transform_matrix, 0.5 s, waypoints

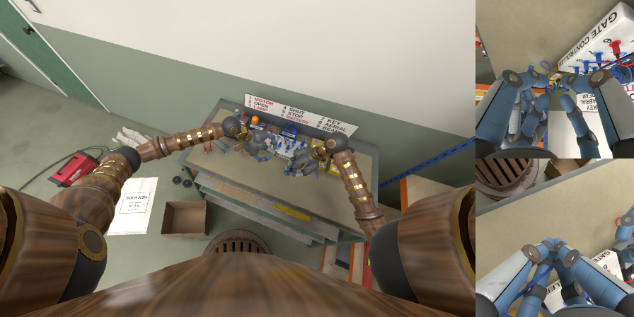R 477 -256 137, 2 42 -91, 100 -1 1, 0, tips 0 -11 184, 9 -2 183, 0 8 182, -9 -2 183. L 562 -173 182, 0 -70 -71, 71 51 -50, 34, tips 0 27 179, 27 0 179, 0 -27 179, -27 0 179. Base. Head 0 60. Camera 100 -2 919, 50 0 -87, 0 -100 0
right matrix: 0.004 1.000 0.016 0.477 0.907 -0.011 0.422 -0.256 0.422 0.013 -0.907 0.137; gripper: 0.000; thumb: 0.000 -0.011 0.184; index: 0.009 -0.002 0.183; middle: 0.000 0.008 0.182; ring: -0.009 -0.002 0.183
left matrix: -0.707 0.707 0.003 0.562 0.502 0.505 -0.702 -0.173 -0.498 -0.495 -0.712 0.182; gripper: 0.034; thumb: 0.000 0.027 0.179; index: 0.027 0.000 0.179; middle: 0.000 -0.027 0.179; ring: -0.027 0.000 0.179
base: 0.000 0.000 0.000
head: -0.001 1.047

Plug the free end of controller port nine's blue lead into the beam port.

right matrix: 0.006 1.000 0.002 0.454 1.000 -0.006 0.005 -0.259 0.005 0.002 -1.000 0.071; thumb: 0.000 0.022 0.163; index: -0.034 0.000 0.155; middle: 0.000 -0.033 0.155; ring: 0.034 0.000 0.155
left matrix: -0.708 0.706 0.003 0.563 0.502 0.506 -0.702 -0.174 -0.497 -0.495 -0.712 0.181
base: 0.000 0.000 -0.001
head: 0.001 1.048
